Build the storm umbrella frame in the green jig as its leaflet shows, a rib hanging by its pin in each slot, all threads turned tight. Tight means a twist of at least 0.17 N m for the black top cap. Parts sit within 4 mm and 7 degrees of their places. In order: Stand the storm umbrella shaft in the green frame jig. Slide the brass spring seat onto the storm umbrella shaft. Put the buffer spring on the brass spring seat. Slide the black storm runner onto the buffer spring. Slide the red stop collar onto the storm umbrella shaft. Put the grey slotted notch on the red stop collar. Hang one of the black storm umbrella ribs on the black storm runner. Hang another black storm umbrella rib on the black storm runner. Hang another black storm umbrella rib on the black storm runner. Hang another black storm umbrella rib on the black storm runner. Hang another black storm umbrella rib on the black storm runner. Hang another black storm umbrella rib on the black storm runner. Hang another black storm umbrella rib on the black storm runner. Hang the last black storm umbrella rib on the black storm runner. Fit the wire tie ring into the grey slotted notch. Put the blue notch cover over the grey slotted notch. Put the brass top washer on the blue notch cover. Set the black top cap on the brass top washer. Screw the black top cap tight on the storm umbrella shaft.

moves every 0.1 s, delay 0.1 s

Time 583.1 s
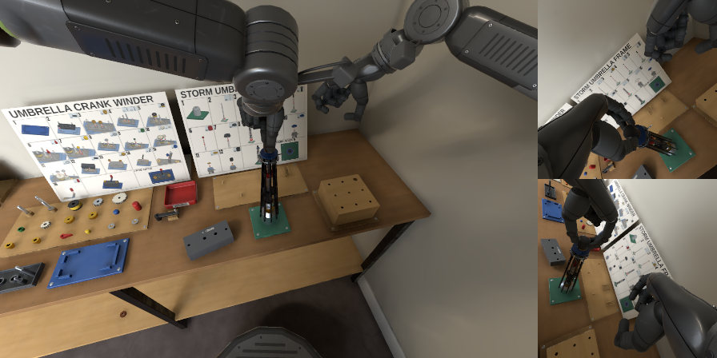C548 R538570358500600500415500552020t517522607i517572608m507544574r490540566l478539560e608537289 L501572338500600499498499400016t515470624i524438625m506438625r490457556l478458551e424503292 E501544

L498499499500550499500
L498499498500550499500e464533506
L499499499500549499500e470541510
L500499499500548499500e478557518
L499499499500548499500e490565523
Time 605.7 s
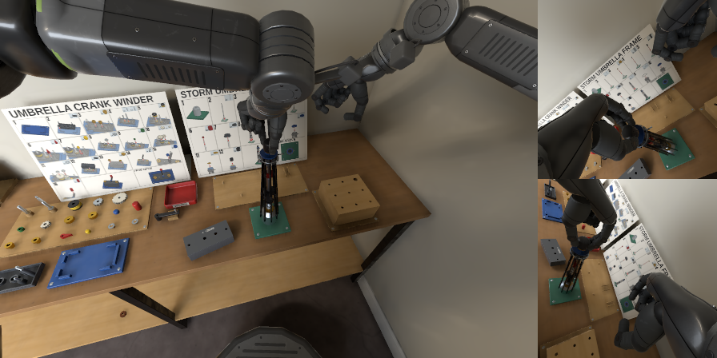C548 R538570358500600500415500552020t517522607i517572608m507544574r490540566l478539560e608537289 L501573338500600500508500400016t516469624i524439625m506438626r490460561l479461554e423515299 E501544

L499499499500554499500e458525496
L499499499500553500500r500499498l500499498
L499499499500550499500
L499499499500549499500
L499499499500548499500r499499499l500499499e493537509
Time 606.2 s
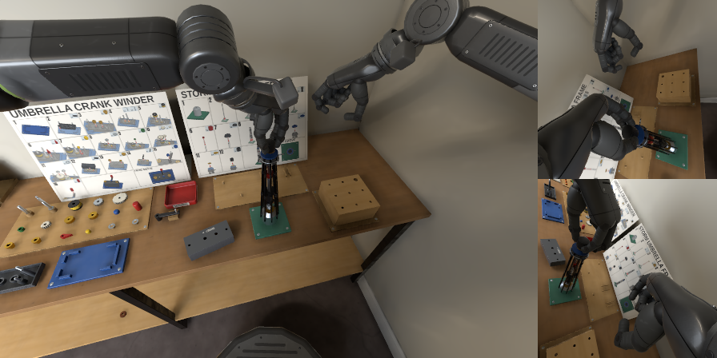C548 R538570358500600500415500552020t517522607i517572608m507544574r490540566l478539560e609537289 L501573338499600500427499432015t516469624i523440625m506438626r491459557l479460552e407529299 E501544

L499499499500550499500
L499499500500552499500
L499499500500554499500r500499499l500499500
L500499499500553500500
L500499499500550500500
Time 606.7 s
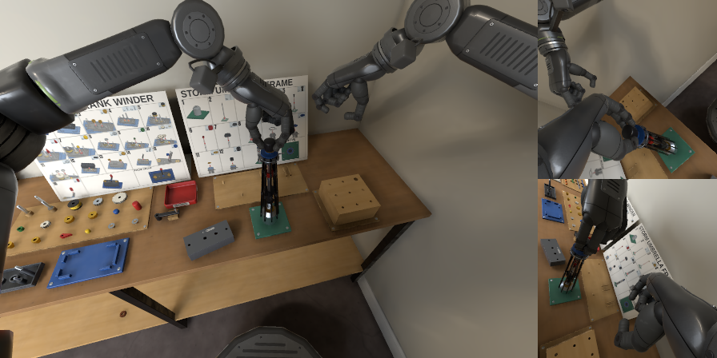C549 R538569357500600500415500552020t517522607i517572608m507544574r490540566l478539560e609537289 L501573338500600500402500522015t516469624i523439625m506438626r490458556l478458551e416543306 E501544

L500499499500542500500t499490498i500505499m500506498
L500499499500530500500t500499500i500501500m500501500
L499499498501513500500t500501500i500499500m500499500
L499499498501492501500t500501500i499498500m500498500e492496497
L498499499500471501500t500501500i500498500m500497500
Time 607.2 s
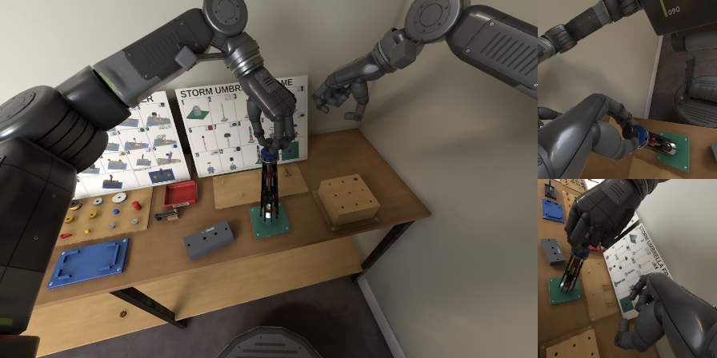C549 R538570357500600500415500552020t517522607i517572608m507544574r490540566l478539560e608537288 L501572338501600500420501559019t516471625i524438626m506437626r490458556l478458551e424545309 E501544

L499499499500454501500t500502500i500497500m500497500
L499500499500445500500t500505499i500493499m500495499r500501502l501502502e458489483
L499498498501444499500r500502506l500501503e464476481
L499498498501446499500t499502500i500496500r500500505l501502505e474467482
L500498498501449499500r500501503l500501503
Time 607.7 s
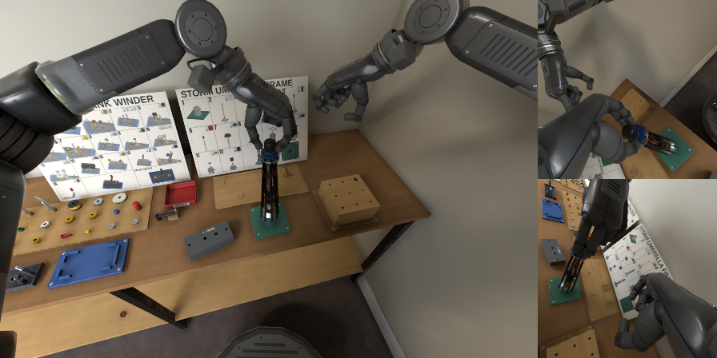C548 R538570358500600500415500552020t517522607i517572608m507544574r490540566l478539560e609537289 L501573338499600500404499473030t516476624i523431625m507430625r490459561l478459554e408537301 E501544

L501499499500451499500r500500502l501502503
L501498500500451499500r500500502l501501503e509467493
L501499499500450500500r500500503
L500499499500448500500l500500502
L500499499500445500500r500500502e539471503
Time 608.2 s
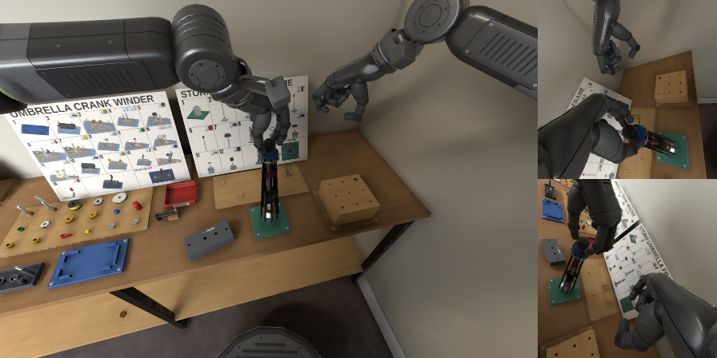C548 R538570358500600500415500552020t517522607i517572608m507544574r490540566l478539560e609537289 L501573338500600500449500414030t515475625i524431626m507430625r490459564l479461558e413521298 E501544

L500498499500441500500r500500502l500500501
L500498499500439501500r500501501e558477505
L500499499500442501500t500495500i500504500m500504500
L500499499500452501500t500494500i500505500m500505500
L499499498500466500500t500494500i500506500m500505500e533497502
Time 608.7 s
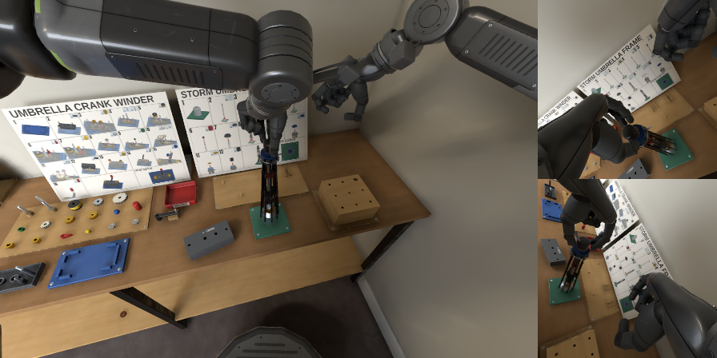C548 R538570358500600500415500552020t517522607i517572608m507544574r490540566l478539560e608537289 L501573338500600500549500413023t515472625i524434626m507433625r490460566l479461559e436512300 E501544

L499499498500482500500t500495500i500506500m500505500
Lt500499500i500503500m500505500
Lt500497499m500501499
Lt501490497i499504498m500503498r500500499l500499499
Lt502484496i499506498m499504498r500500497l501500497
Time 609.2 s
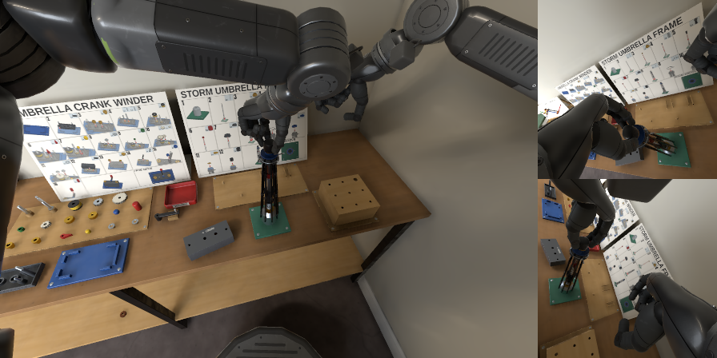C548 R538570358500600500415500552020t517522607i517572608m507544574r490540566l478539560e608537289 L501573338500600500562500422019t515471625i524437626m507436625r490460566l479461559e441511300 E501544

L499499499499510500500t502486496
L499499499500524500500i499507498m499506498r500500497l501500497
L498499499500538500500i499508498r500500497l501500497
L498499498500547500500t500488496e456509497
L498499498500553499500t499487496r500500497l500500498
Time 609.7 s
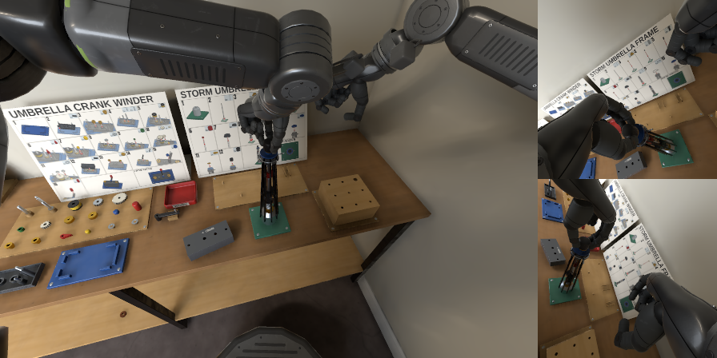C548 R538570358500600500415500552020t517522607i517572608m507544574r490540566l478539560e608537289 L501573338500600500521500402016t517468624i524437626m505437625r490460561l480461554e429513300 E501544

L499499498500555499500t499485495i498509497m501507497r500500497l500499498e451520495
L499499499500554499500t499483495
L499499499500553499500r500499498
L499499499500551499500l500499499e472528499
L499499499500550499500
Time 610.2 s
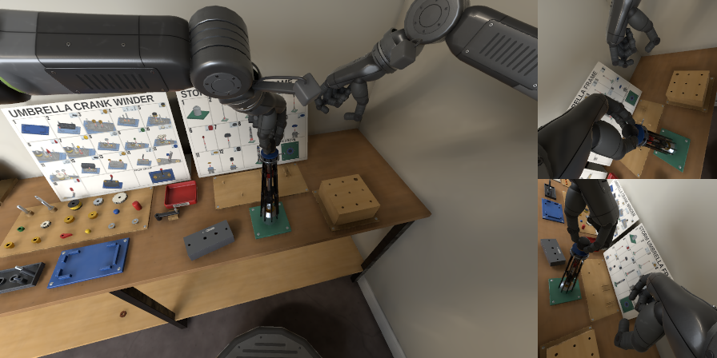C548 R538570358500600500415500552020t517522607i517572608m507544574r490540566l478539560e609537289 L501573338500600499442499418016t516468624i524438625m506436625r491460558l479460552e409525298 E501544

L500499500500549499500r499499499e492535508
L500499500500550499500e503543514
L499499500500551500500t500483494r499499499l500499499
L499499499500553500500
L500499499500554499500
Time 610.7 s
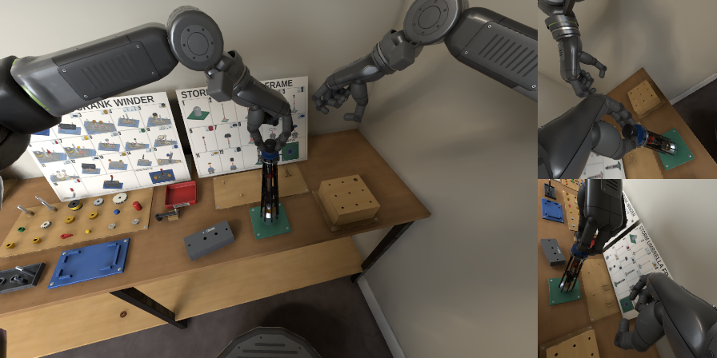C548 R538570358500600500415500552020t517522607i517572608m507544574r490540566l478539560e609537289 L501573338499600499400499491016t515468624i524438625m506436625r490459557l478459551e412542304 E501544

L500499498500551499500r500498499
L500499498500545500500t500489497i499506498m500505498r500499500e539504513
L500498498501533500500t500497500i500501500m500501500r500501500
L500498498501517500500t500501500i500499500m500499500r500501500
L499499498500496501500t500501500i500498500m500498500
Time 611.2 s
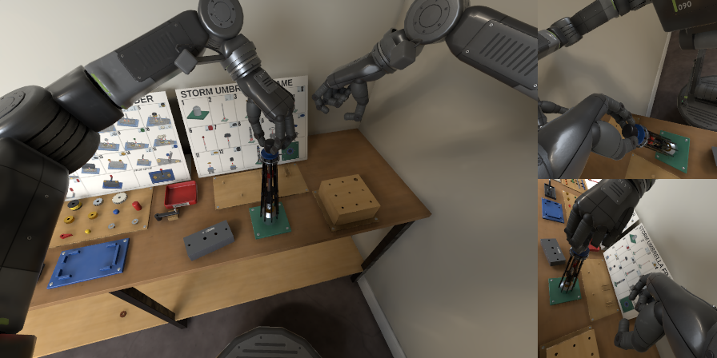C549 R538570357500600500415500552020t517522607i517572608m507544574r490540566l478539560e608537288 L501573338501600500419501559018t516469625i524437626m506436625r490458556l478458551e426545309 E501544

L499499498500476501500t499502500i500498500m500498500
L498499499500457501500t499502500i500498500m500497500e462494487
L498499499500446500500t500506500i499495500m500495500r500501502l500501501
L499499499500444500500m500496500r500501504l501503503e463477481
L500499499501446499500m500499500l501502505
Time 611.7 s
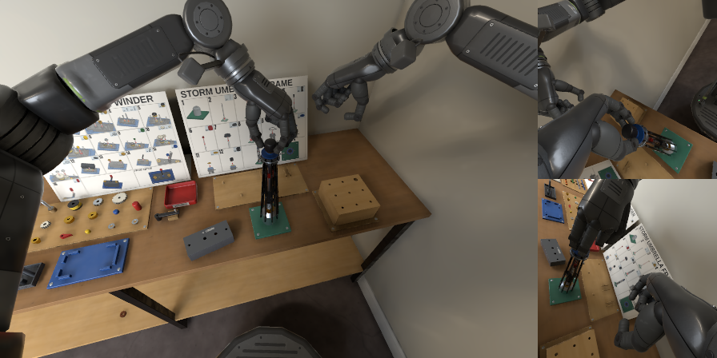C548 R538570357500600500415500552020t517522607i517572608m507544574r490540566l478539560e609537289 L501573338499600499400499505027t515474625i524432626m506431625r490459557l478459551e411540303 E501544

L500498499501449499500t500501500i500499500r500500506l500501504e484467484
L501498498500450499500l500500502
L500498499500451500500r500500504l500500502
L500499499500450500500
L500499499500449500500r500500502l500500502e526468499
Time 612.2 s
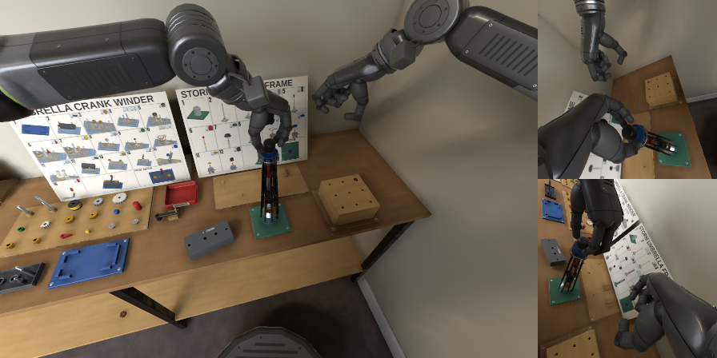C548 R538570358500600500415500552020t517522607i517572608m507544574r490540566l478539560e609537289 L501573338500600499432499426030t515476625i523430626m506431625r490460564l478461557e409525298 E501544

L501499499500445500500
L501498499500441500500l500500502
L500499500500439501500e556476505
L500499499500441501500t500496500i500504500m500503500
L500498499500451501500t500493500i500506500m500505500l501500501
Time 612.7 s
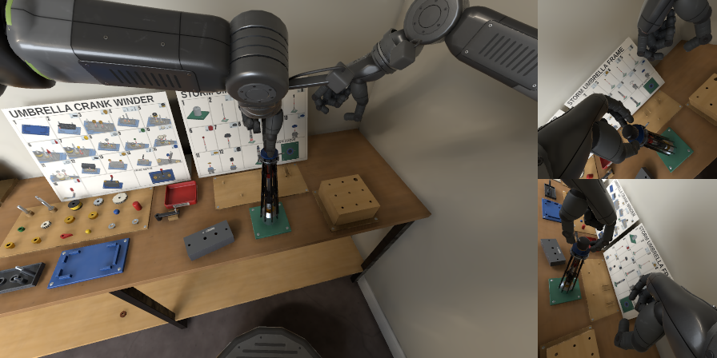C548 R538570358500600500415500552020t517522607i517572608m507544574r490540566l478539560e608537289 L501573338501600499522499403030t515476625i524430626m506431625r490460566l478461559e431512300 E501544

L499499498500463501500i500506500m500505500
L498499498500479501500t500494500i500506500m500505500
Lt500499500i500506500m500501500
Li500506500
Lt500493498i500503499m500503499
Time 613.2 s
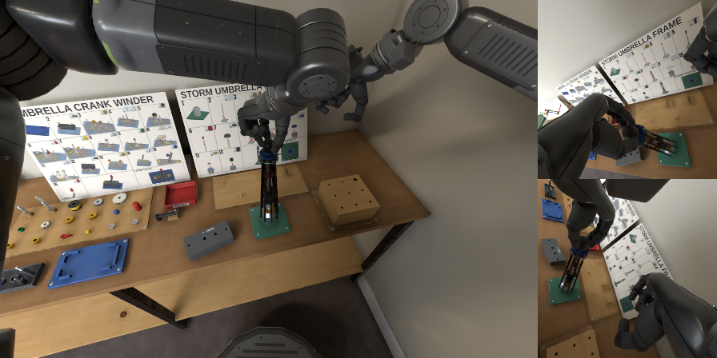C548 R538570358500600500415500552020t517522607i517572608m507544574r490540566l478539560e608537289 L501573338500600500562500422019t515471625i524439626m506436626r490460566l479461560e440512300 E501544

Lt501486496i499504498m500506498r500500498l500500498
Lm500505498r500500497
L500499499500507500500t501485496i499506498m499506498l501500497e495498498
L499499499500521499500t501486496r500500497
L498499499500535499500r500500497l501499497
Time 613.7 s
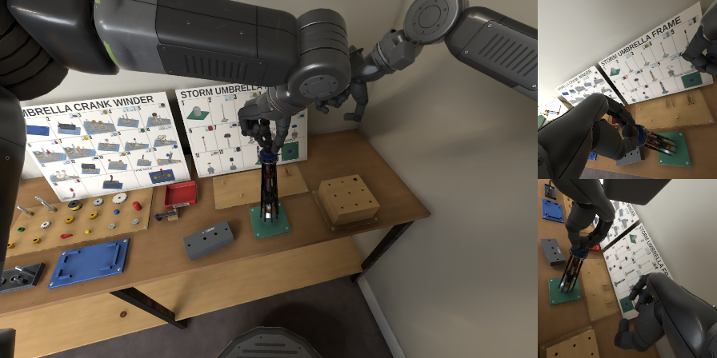C549 R538570358500600500415500552020t517522607i517572608m507544574r490540566l478539560e608537289 L501573338500600500557500418016t515469625i524439626m506436625r490460563l479461557e438511300 E501544

L498499499500546499500t501485495i499507497m500507497e458507497
L498499499500552500500i498508497r500500497l500500498
L499499498500554500500t501483495m500508497l500500498
L499499499500554499500t501482494i498509497r500499497l500500498
L499499499500553499500m500508497l500499498e461526496
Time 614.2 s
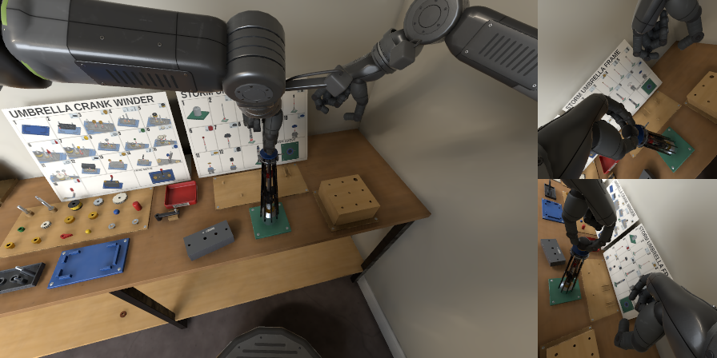C548 R538570358500600500415500552020t517522607i517572608m507544574r490540566l478539560e609537289 L501573338499600499478499402015t516468624i523439625m506437625r490460559l479460554e416519299 E501544

L498499499500552499500r500499498l500499498
L499499499500550499500t500482494
L499499500500548499500r499499499l500499499
L499499500500549499500e499542512
L499499500500551499500
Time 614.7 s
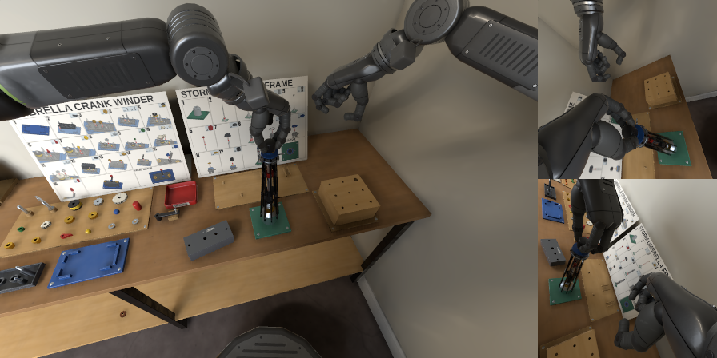C548 R538570358500600500415500552020t517522607i517572608m507544574r490540566l478539560e609537289 L501573338499600500412499453015t516468624i523439625m506437625r490458557l478459551e407534300 E501544

L500499499500554499500r500498499
L500499499500554500500
L500499499500551500500
L500499499500546500500t500487496i499507498m500506498e540505514
L500499498500535500500t500495499i500502499m500502499r500501500
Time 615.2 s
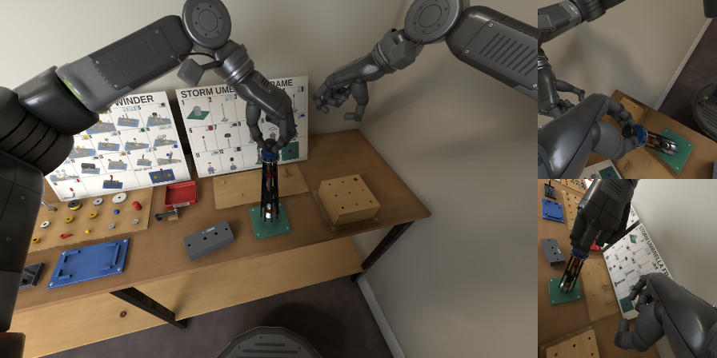C548 R538570357500600500415500552020t517522607i517572608m507544574r490540566l478539560e609537289 L501573338500600500408500539015t516468624i523439625m506437625r490457556l478458551e421545308 E501544

L500498498500521500500t500501500i500499500m500499500
L499499498500500501500t500501500i500499500m500499500
L499499498500480501500t500502500i500498500m500498500
L498499499500460501500t500502500i500498500m500498500e465496489
L498499499500447500500t500506500i500494500m500494500r500500501l500501501
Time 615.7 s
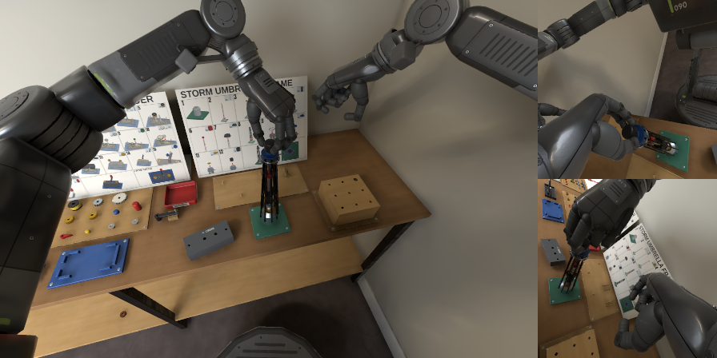C548 R538570357500600500415500552020t517522607i517572608m507544574r490540566l478539560e608537288 L501573338500600500411500545020t516471625i524437625m506434625r490458556l478458551e419545307 E501544

L499499499500444499500t499505500m500495500r500501502e460481481
L500498498500445499500m500498500r500502506l501502505e470471481
L500498498500448499500r500501504l501501504
L501498498500449500500r500501503l501502504e493466487
L501499499500450500500r500500502l501501503
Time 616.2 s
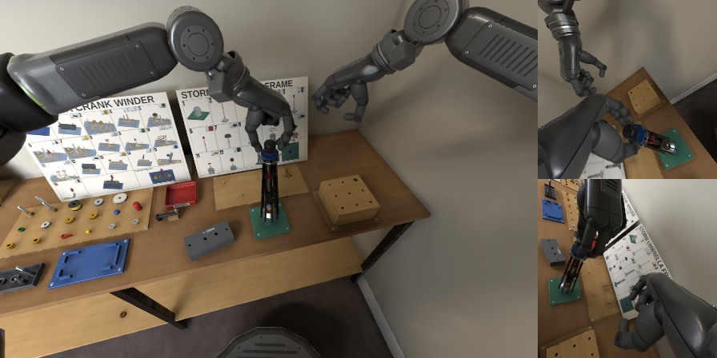C548 R538570358500600500415500552020t517522607i517572608m507544574r490540566l478539560e609537289 L501573338500600499410500456030t515476625i524431625m506430625r490459561l479460555e407532299 E501544

L501499499501451500500r500500502
L500498500501450500500r500500502l500500502e523468498
L500498499500446500500r500500502
L500498499500442500500r500500502l500500501
L500499499500440500500r500500502l500499501e554476505
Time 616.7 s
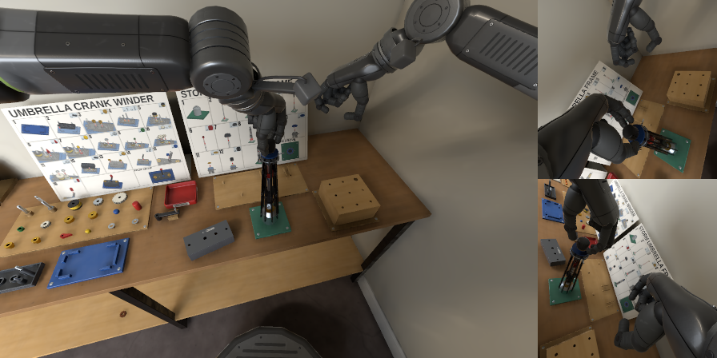C548 R538569358500600500415500552020t517522607i517572608m507544574r490540566l478539560e609537289 L501573338500600499477499403030t515476625i524431625m506431625r490460564l479461558e420516299 E501544

L500499499500440500500t500497500i500502500m500502500
L500499499500448501500t500494500i500505500m500505500
L500500499500460501500t500494500i500505500m500505500e541494502
L499499498500476501500t500494500i500505500m500505500
Lt500495500i500505500m500505500
